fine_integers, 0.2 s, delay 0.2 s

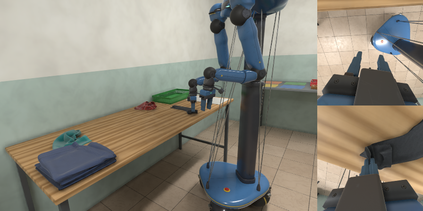R 290 -136 44, 1 3 -100, -10 -99 -3, 4. L 273 225 162, 7 -11 -99, -81 -58 1, 45. Base. Camera 565 1399 505, 1 -97 -26, -100 1 -5
29042,-13574,4376,-31050,1541,-91,388,27258,22510,16153,27323,-14047,1659,4524,0,0,0

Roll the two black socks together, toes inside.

28891,-15184,5582,-29911,1495,-82,586,27263,22498,16144,27325,-14047,1655,4524,-10,2,3
